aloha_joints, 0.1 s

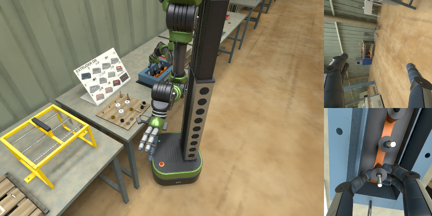R joints 80 -36 117 37 -64 107, 166 -382 933, -3 -1 -100, -95 32 3, 19, tips 0 -18 145, 12 18 146, -12 17 146. L joints 68 -5 135 0 -100 0, 260 664 1246, 36 87 -34, -13 -32 -94, 126, tips 0 75 145, 12 -74 147, -12 -74 147. Torso joints 833. Base. Camera 252 1067 1846, -8 -73 -68, -100 10 1
[1.189, -0.089, 2.357, 0.006, -1.742, -0.004, 1.00, 0.000, 0.075, 0.145, 0.012, -0.074, 0.147, -0.012, -0.074, 0.147, 1.389, -0.635, 2.042, 0.640, -1.119, 1.864, 0.15, 0.000, -0.018, 0.145, 0.012, 0.018, 0.146, -0.012, 0.017, 0.146, 0.833, 0.000, 0.000, 0.000]

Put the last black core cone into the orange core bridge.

[1.189, -0.089, 2.357, 0.005, -1.741, -0.004, 1.00, 0.000, 0.075, 0.145, 0.012, -0.074, 0.147, -0.012, -0.074, 0.147, 1.393, -0.622, 1.982, 0.656, -1.081, 1.826, 0.03, 0.000, -0.009, 0.142, 0.012, 0.008, 0.142, -0.012, 0.009, 0.143, 0.833, 0.000, 0.000, 0.000]
